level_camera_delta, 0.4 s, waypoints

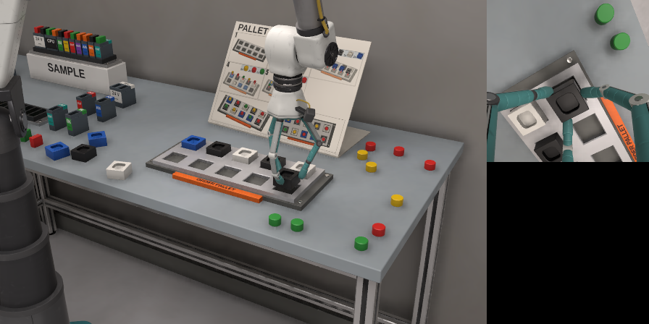R 84 622 1168, 0 100 0, -100 0 2, 46, tips 0 -31 199, 23 13 198, -27 15 199. Base. Camera 675, -1 45 89, 100 2 0

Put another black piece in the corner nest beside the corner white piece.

R500510500501500500485t500513497i491493497m515487495 B500500500
